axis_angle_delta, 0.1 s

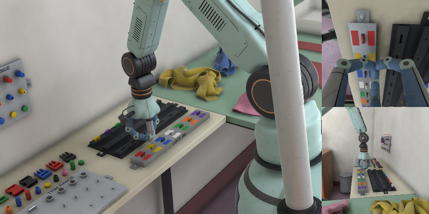R 391 -181 38, 1 -1 -100, 69 -72 1, 0, tips 0 -6 131, 6 4 132, -6 3 132. Base. Camera -176 1067 855, 34 -82 -46, -94 -34 -7

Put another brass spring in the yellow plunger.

position: -1.9 0.6 -0.2; rotation: 0.34 0.94 0.00 0.3; thumb: 0.0 0.7 -0.6; index: -1.3 -0.7 -1.0; middle: 1.1 -0.6 -1.0
